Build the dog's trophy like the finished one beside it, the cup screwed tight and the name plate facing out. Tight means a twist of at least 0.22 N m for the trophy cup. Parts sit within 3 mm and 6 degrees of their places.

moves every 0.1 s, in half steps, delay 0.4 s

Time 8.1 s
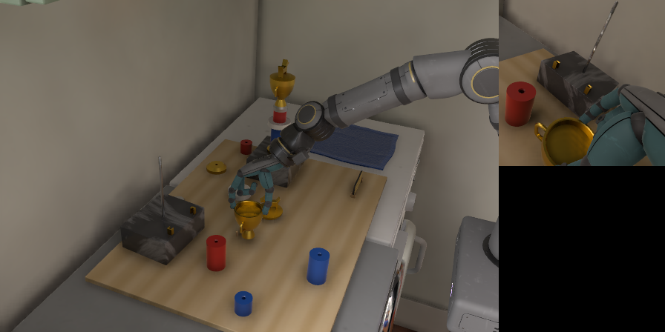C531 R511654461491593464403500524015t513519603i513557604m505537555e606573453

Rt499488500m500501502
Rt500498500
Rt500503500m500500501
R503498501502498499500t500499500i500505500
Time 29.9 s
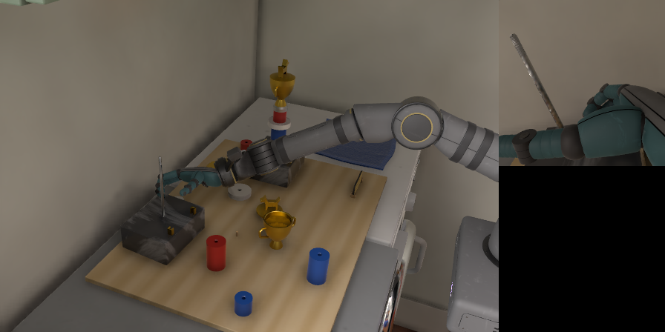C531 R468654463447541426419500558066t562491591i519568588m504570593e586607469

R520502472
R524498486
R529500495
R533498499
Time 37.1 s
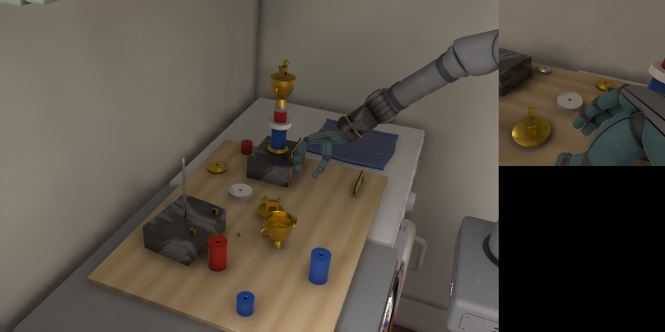C531 R547653501471585456415499553033t513517604i517562605m503563605e628566466

R583536545519486488500
R553526529
hold
R511506508
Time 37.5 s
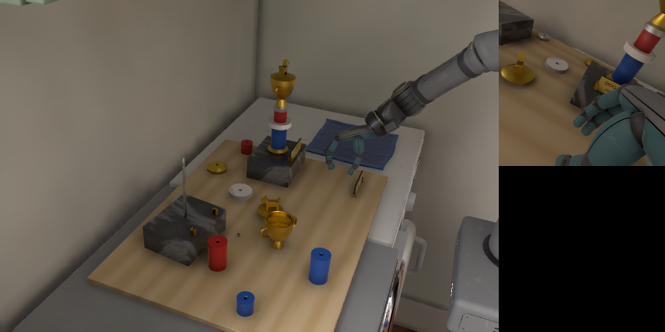C531 R568657511485594471409499542034t513516604i517563605m503563605e632565465

hold
hold
hold
hold
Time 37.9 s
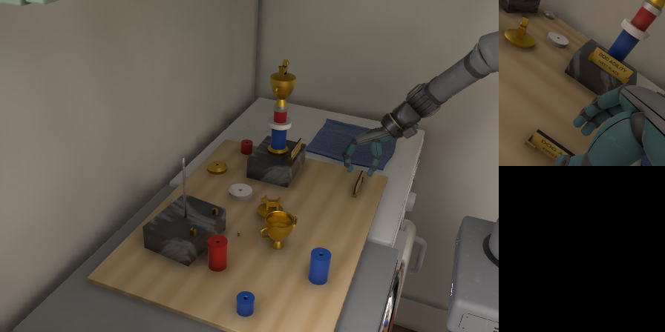C531 R576661516490596476408500538034t513516604i517563605m503563605e632565467

hold
R497500499
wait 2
R496522500t500504500i500496500m500496500
R496540500
R496544500t500504500i500496500m500496500
R498534501t500504500i500496500m500496500
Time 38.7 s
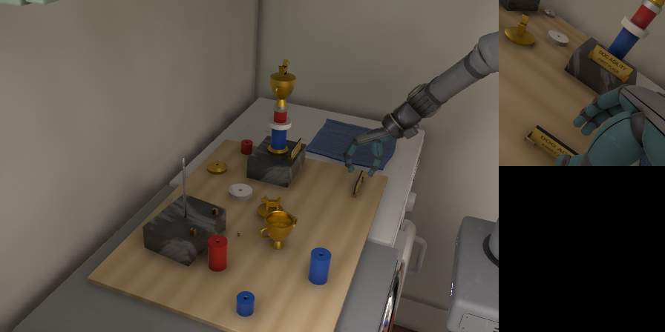C531 R577662516490597476408500538034t513516604i517563605m503563605e632565467

R500518500501500502500i500496500m500496500
Rt500503500i500496500m500496500
Rt500503500i500496500m500496500
Rt500504500i500496500m500496500
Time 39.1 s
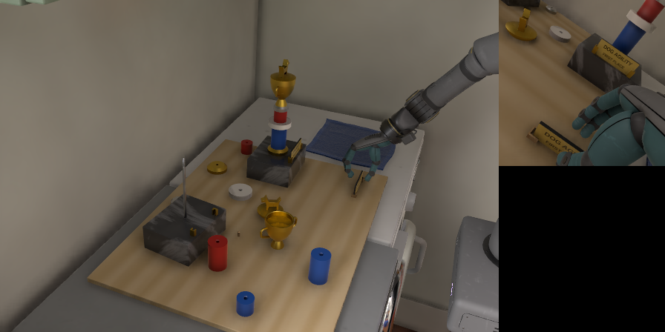C531 R576667516490597476408500538026t513520604i517559605m503559605e630567471

Ri500496500m500496500
Rt500504500i500496500m500496500
Rt499504500i500496500m500496500
Rt499504500i500496500m500496500
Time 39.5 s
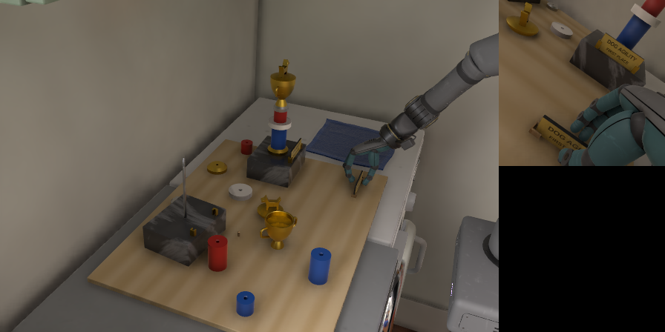C531 R576668516489597476408499538017t513524604i517553605m503553605e630567471

Rt500504500i500495500m500496500
Rt500504500i500495500m500496500
Rt500504500i500495500m500496500
Rt500501500i500498500m500501500
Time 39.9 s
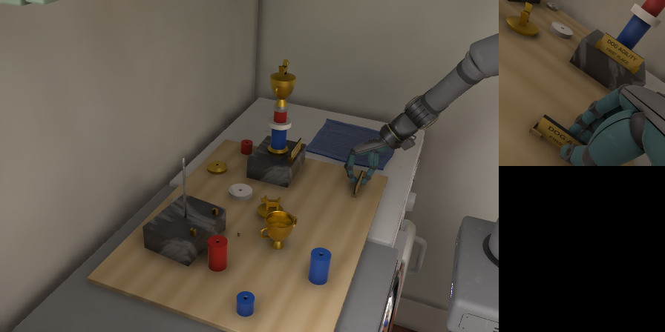C531 R576668516489597476408499538008t513528604i517549605m503549605e630567471

Rt501506498i500497498m500500499
Rt501511496i500494497m500498499
Rt501513495i499492496m500496498
hold
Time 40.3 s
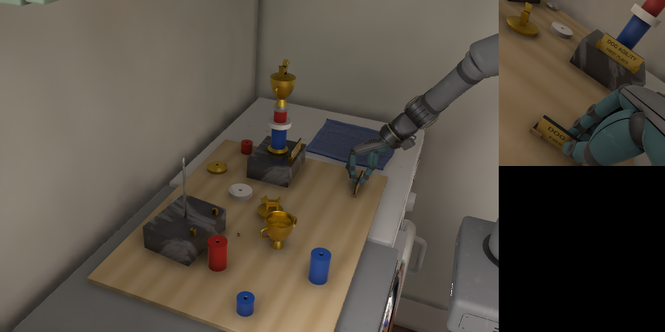C531 R576668516489597476408499538002t513531605i518545606m503545605e630567471

Ri499491496m500495498
R498496501
R491476496
R478454488500498500500
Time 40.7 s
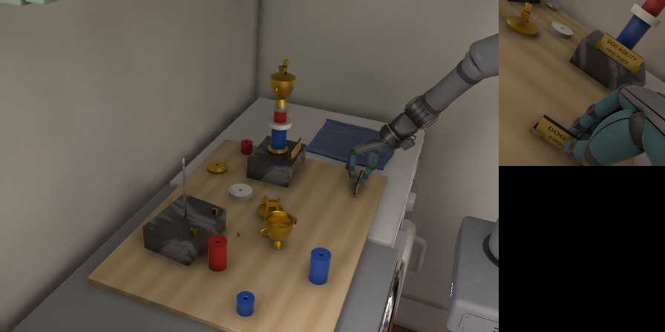C531 R576668516489597476408499538000t513533604i517544605m503545605e630567471

R452438471
R423436454500496500500
R400442440
R390450432500496500500
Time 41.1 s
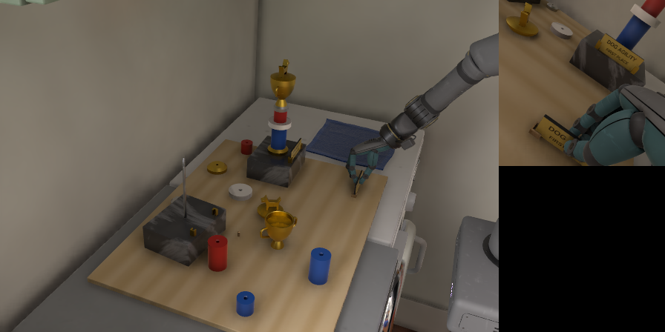C531 R575667515490597476408499538000t513532604i517544605m503545605e631566470

R385458428
R382464425
R381470424
R381474424
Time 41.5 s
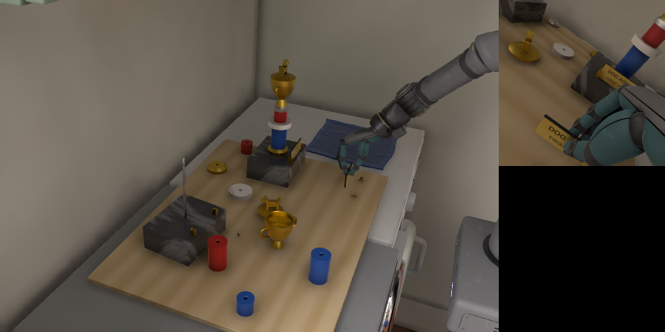C531 R564657508490597476407500536000t513532604i517544605m503545605e631564463

R380476422500502500500
R380480422500504500500
R380482422501506502500
R380484422499508503500
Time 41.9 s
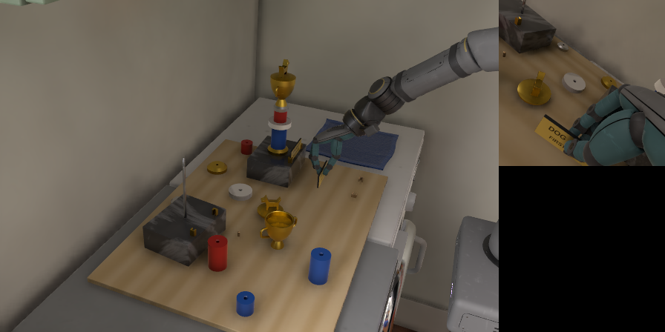C531 R546652497491597476407500535000t513532604i517544605m503545605e626565461

R380488422499510503500
R382490421498510501500
R381494419500512500500
R382496421501512502500
